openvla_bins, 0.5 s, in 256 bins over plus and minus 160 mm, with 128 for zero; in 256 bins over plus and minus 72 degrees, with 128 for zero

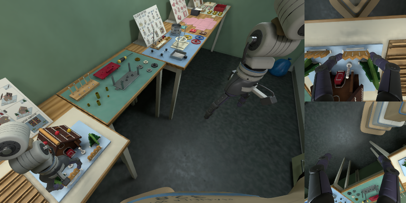R 246 27 455, 0 65 76, -93 28 -24, 123, tips 0 -70 146, 0 70 147. L -338 306 551, 0 65 76, -52 65 -56, 67, tips 0 44 146, 0 -39 147. Base. Camera 673, 0 -65 -76

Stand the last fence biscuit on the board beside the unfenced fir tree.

128 128 128 128 128 128 248 128 128 128 128 128 128 129 130 133 127 127 128 105 128 128 128 128 128 128 128 128 128
